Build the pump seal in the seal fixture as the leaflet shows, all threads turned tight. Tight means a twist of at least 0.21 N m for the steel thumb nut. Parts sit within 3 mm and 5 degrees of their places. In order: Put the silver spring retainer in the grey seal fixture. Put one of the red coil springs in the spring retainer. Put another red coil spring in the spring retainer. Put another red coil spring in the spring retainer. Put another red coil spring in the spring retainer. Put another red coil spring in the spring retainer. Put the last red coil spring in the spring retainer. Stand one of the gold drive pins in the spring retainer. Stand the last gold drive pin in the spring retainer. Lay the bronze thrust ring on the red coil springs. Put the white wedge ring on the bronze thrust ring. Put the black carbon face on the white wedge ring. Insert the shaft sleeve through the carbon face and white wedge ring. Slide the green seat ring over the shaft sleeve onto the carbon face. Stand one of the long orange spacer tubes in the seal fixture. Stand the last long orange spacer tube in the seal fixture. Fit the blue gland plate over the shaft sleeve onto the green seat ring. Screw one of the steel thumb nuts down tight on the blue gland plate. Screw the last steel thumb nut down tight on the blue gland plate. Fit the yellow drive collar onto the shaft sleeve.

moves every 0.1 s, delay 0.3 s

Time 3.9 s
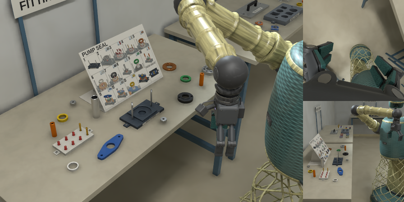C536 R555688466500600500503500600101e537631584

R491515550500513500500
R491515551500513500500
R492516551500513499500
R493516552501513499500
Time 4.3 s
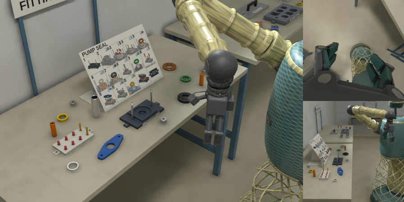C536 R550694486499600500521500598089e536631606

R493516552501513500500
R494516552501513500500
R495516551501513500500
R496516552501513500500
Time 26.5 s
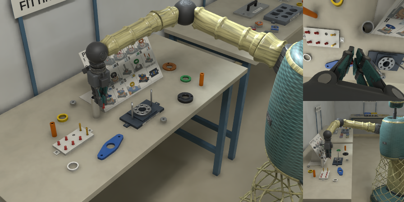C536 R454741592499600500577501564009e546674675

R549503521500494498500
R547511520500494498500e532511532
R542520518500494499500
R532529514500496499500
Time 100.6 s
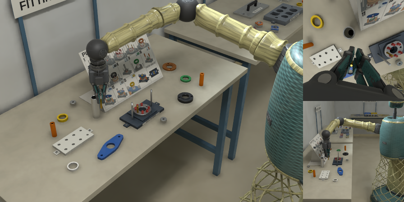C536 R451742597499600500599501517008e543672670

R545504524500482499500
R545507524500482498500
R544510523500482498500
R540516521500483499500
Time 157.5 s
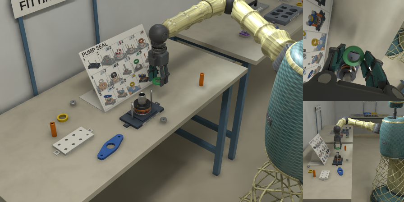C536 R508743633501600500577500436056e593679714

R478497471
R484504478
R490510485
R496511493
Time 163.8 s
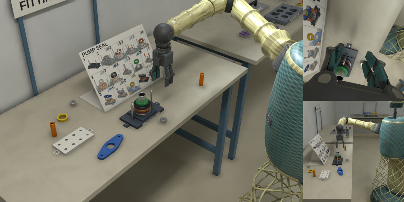C536 R520742635499600500577500437064e609684721

R540509533
R540508533
R540508533
R540509532e559526499
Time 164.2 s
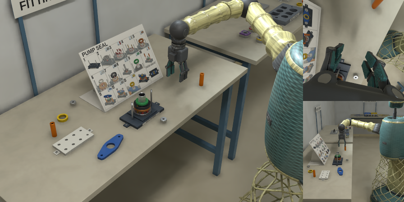C536 R535745648499600500577500437064e627692726

R537508531e556523496
R534507528e549522493
R527507523
R521506517
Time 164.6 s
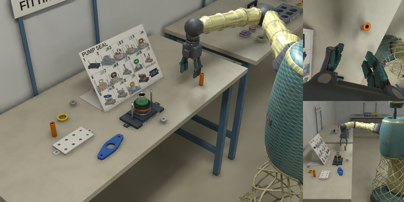C536 R553749663499600499577500437064e654706727

R514505511
R508504506
hold
hold
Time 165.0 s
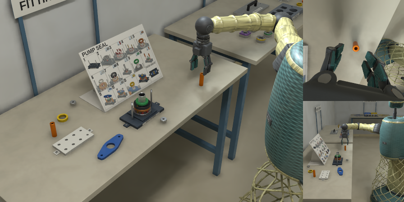C536 R566752674500600500577500437064e674715724

hold
R500500500
hold
hold
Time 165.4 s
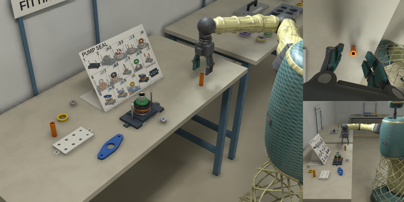C536 R567753675500600500577500437064e676715723

hold
R500499499
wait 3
R500503499500500500470
R500506499
R500510499
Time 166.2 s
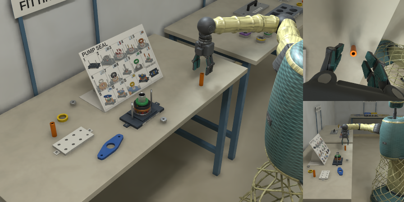C536 R567753675500600500577500437064e676715723

R500513499
R500512499
R500508499
R500505499
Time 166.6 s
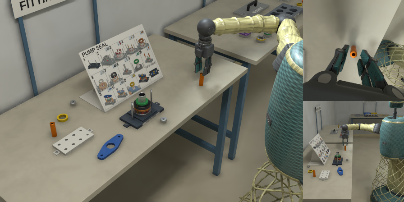C536 R567756675500600500577500437033e676715723

R500503499
hold
hold
hold
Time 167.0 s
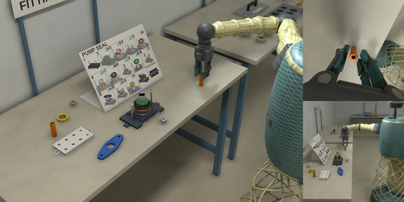C536 R567760675500600500577500437034e676715723

R500500499500500500479
hold
hold
R500499500
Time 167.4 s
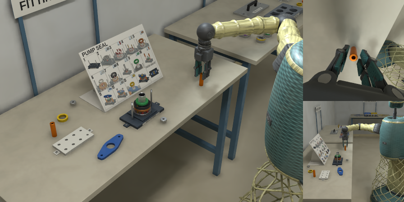C536 R567760674500600500577500437029e676715723

hold
R500499499500500500492
hold
hold
hold
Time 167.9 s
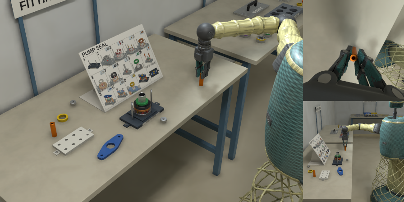C536 R567760675500600500577500437019e676715723

R500493500
R499485498
R492476492
R483470484
R472470476
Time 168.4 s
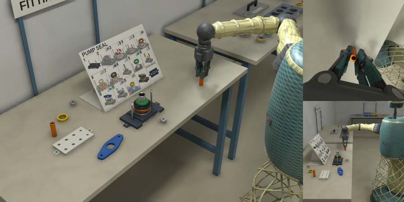C536 R567758675500600500577500437019e676715723

R466474470
R462477466
R461481465
R461483465
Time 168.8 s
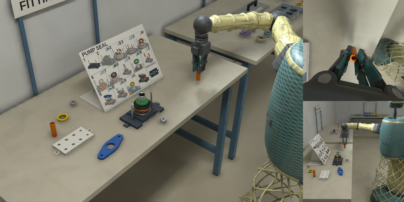C536 R558746666500600500577500437019e657707727

R461484465
R460485464
R460486464
R460487464
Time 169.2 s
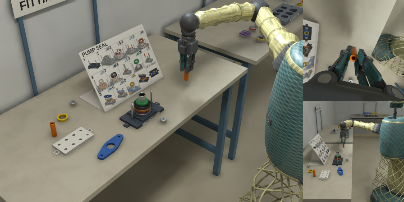C536 R543739653501600500577500437019e637697727

R459488464
R459489464e449479480
R460489464
R459490464
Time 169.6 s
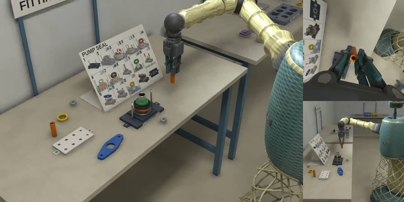C536 R526733637501600500577499437019e611683721

R459491464
R459493464
R460494465
R463498468e463494472
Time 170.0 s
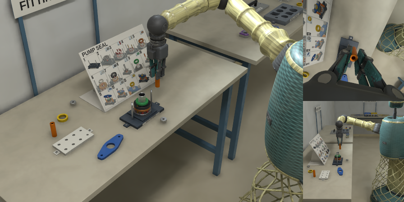C536 R505728619501600500577499437019e583671707

R466501471
R474507478
R482512485
R491513493
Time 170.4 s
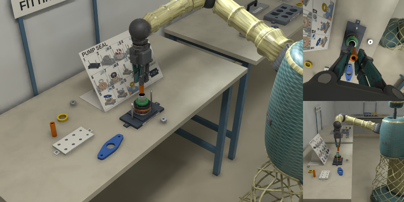C536 R489726604501600500577499437019e565667693

R498510499499501501500
R500505501
hold
hold
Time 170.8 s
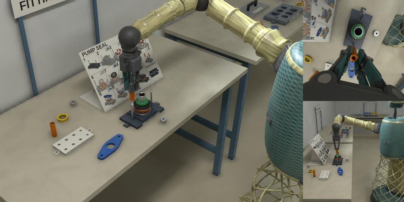C536 R482730598501600500577500437019e561667689

hold
hold
hold
hold
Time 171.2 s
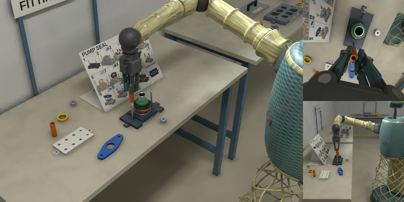C536 R482731599500600499577500436019e561668690

R501500499
R501502500
R500504500500499500500
R500504500
R500504500
R500503499
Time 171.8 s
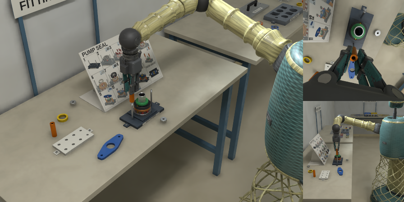C536 R482732599500600499577500436019e561668690

R500503499
R500504499
R501503499
R501501500
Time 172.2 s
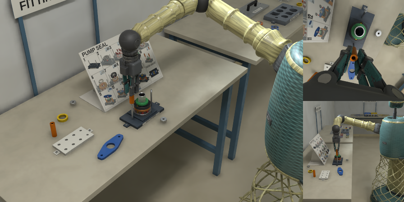C536 R482734599500600499577500437019e561669690

hold
hold
R500503499
R500507499
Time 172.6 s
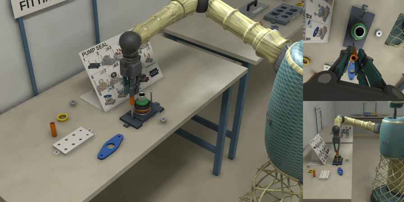C536 R482735599500600499577499437019e561669690

R500512499
R500516500
R500520500
R500522500
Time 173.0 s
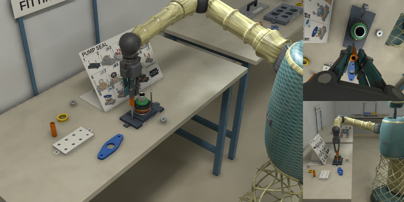C536 R482738599500600499577499437019e560670690

R501523500e497512500
R501523500e497513500
R500520500
R500516500
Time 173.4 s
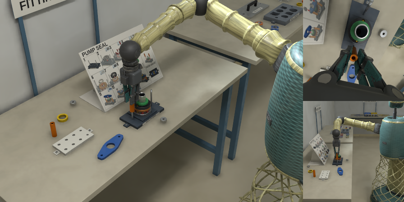C536 R482748599500600499577499437019e559674690

R500512499
R500508500
R500505500
R500503500
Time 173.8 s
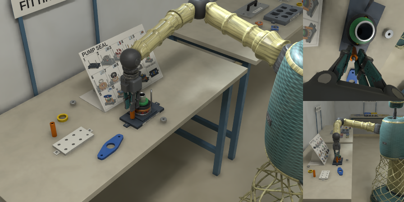C536 R482755599500600499577499437019e559677690

hold
hold
R500500500
hold
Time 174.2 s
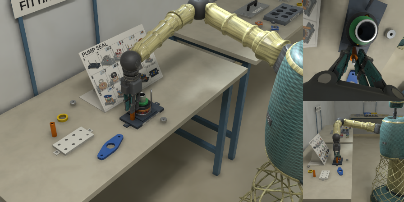C536 R482757599500600499577499437019e558678690

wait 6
R500500500500500500510
R500500500500500500509
hold
hold
hold
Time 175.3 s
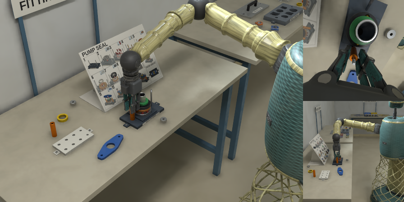C536 R482757599500600499577499437028e558678690

hold
R501493499
R501486499
R500476499
R500468499
R500470499
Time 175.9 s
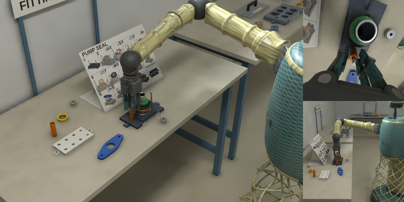C536 R482755599500600499577499437028e559677690

R500478500
R500486500
R500492500
R500496499
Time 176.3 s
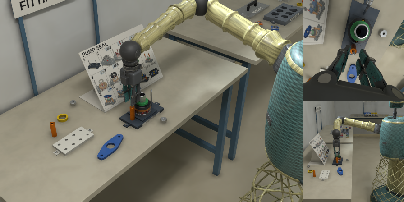C536 R482744599500600499577500437028e560673690

hold
hold
hold
hold
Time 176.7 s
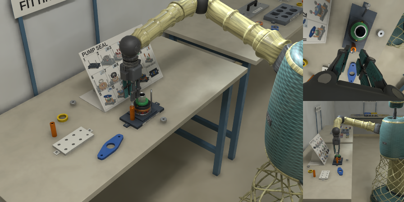C536 R482740599500600499577499437028e560671690

B501500500
B509500500
B522500500
B531500500
R497503500 B529500500
